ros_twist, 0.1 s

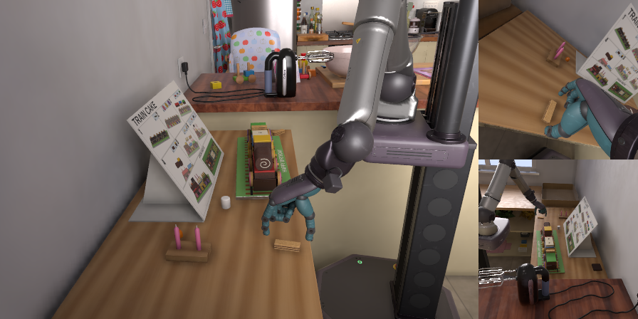R 293 486 40, 0 0 -100, 100 0 0, 51, tips 15 2 124, 15 92 126, 6 44 74, -10 40 66, -21 39 60. Base. Camera 203 1124 494, 26 -88 -40, -96 -27 -4

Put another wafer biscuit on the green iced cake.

twist: {linear: {x: -0.001, y: 0.003, z: -0.060}, angular: {x: 0.00, y: 0.00, z: 0.00}}
gripper: {position: 0.043}
thumb: {thumb_x: 0.000, thumb_y: 0.000, thumb_z: 0.000}
index: {index_x: 0.000, index_y: 0.000, index_z: 0.000}
middle: {middle_x: 0.000, middle_y: 0.000, middle_z: 0.000}
ring: {ring_x: 0.000, ring_y: 0.000, ring_z: 0.000}
little: {little_x: 0.000, little_y: 0.000, little_z: 0.000}
cmd_vel: {linear: {x: 0.000, y: 0.000}, angular: {z: 0.00}}
